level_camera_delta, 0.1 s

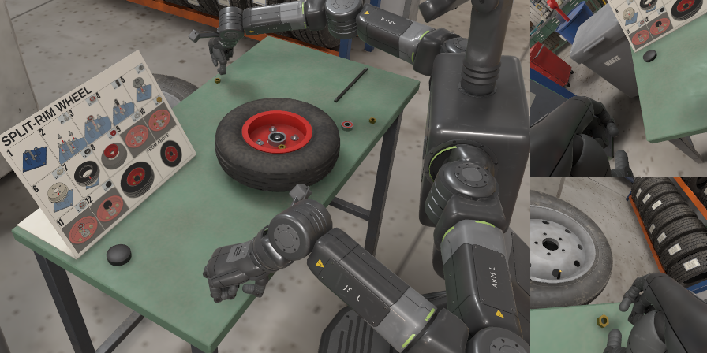R -141 894 1500, 0 100 -1, -36 1 93, 14, tips 18 26 106, 17 68 108, 7 44 74, -10 40 66, -21 39 60. L -49 771 581, 0 100 0, 97 0 -24, 9, tips 18 -30 106, 18 -65 108, 6 -43 74, -10 -40 66, -22 -39 59. Base. Camera 940, 0 66 75, 100 0 0

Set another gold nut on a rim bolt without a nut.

R495522510501504501499t500500500i500500500m500500500r500500500l500500499 L500500500500500500501t500500500i500501500m500500500r500500500l500500499 B500500500
